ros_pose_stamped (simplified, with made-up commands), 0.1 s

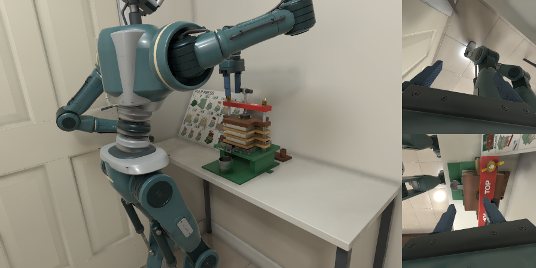R 356 -94 1085, 0 -1 -100, 98 20 0, 60. L 119 270 716, -3 -11 -99, 29 -95 9, 110. Base. Camera -377 -803 1239, 59 75 -30, 77 -63 -7
right_pose: {position: {x: 0.3556, y: -0.0942, z: 1.0850}, orientation: {x: 0.634, y: 0.773, z: -0.005, w: 0.003}}
right_gripper: {position: 0.0597}
left_pose: {position: {x: 0.1191, y: 0.2699, z: 0.7158}, orientation: {x: 0.988, y: 0.145, z: -0.023, w: 0.051}}
left_gripper: {position: 0.1100}
base: {forward: 0.0000, left: 0.0000, turn_left: 0.000}

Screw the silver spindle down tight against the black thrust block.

right_pose: {position: {x: 0.3819, y: -0.1058, z: 1.0840}, orientation: {x: 0.564, y: 0.826, z: -0.005, w: 0.003}}
right_gripper: {position: 0.0600}
left_pose: {position: {x: 0.1193, y: 0.2698, z: 0.7158}, orientation: {x: 0.988, y: 0.146, z: -0.022, w: 0.051}}
